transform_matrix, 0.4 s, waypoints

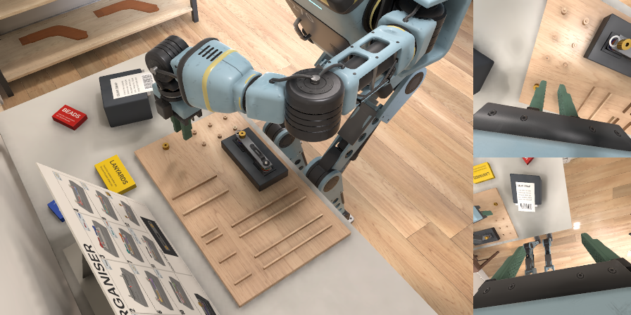R 438 -249 339, 0 0 -100, 0 -100 0, 110. L 530 50 75, -1 0 -100, -15 99 0, 24. Base. Camera 800 732 860, -33 -54 -78, -84 55 -3
right matrix: 1.000 0.000 0.000 0.438 0.000 -1.000 -0.001 -0.249 0.000 0.001 -1.000 0.339; gripper: 0.110
left matrix: -0.989 -0.150 -0.008 0.530 -0.150 0.989 0.002 0.050 0.008 0.003 -1.000 0.075; gripper: 0.024
base: 0.000 0.000 0.000

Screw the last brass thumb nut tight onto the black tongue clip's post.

right matrix: 1.000 0.000 0.000 0.438 0.000 -1.000 0.000 -0.249 0.000 0.000 -1.000 0.339
left matrix: -0.817 -0.577 -0.001 0.569 -0.577 0.817 -0.001 0.022 0.001 0.000 -1.000 0.052
